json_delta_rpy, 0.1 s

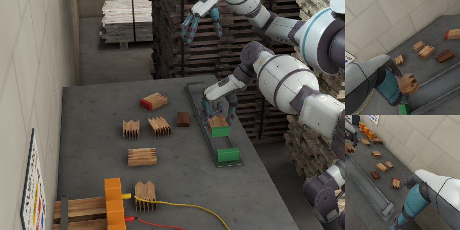R 443 -533 241, 0 0 -100, 100 0 0, 119, tips 21 -14 152, 30 130 154, 6 130 155. L 640 -104 122, 0 0 -100, -94 33 -1, 33, tips 22 -21 153, 22 -93 154, 9 -55 79. Base. Camera 1465 1205 985, -40 -78 -48, -89 46 -2

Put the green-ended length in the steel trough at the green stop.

{"left": {"position": {"x": -5.3, "y": -1.3, "z": -10.0}, "grip": 0.14}}
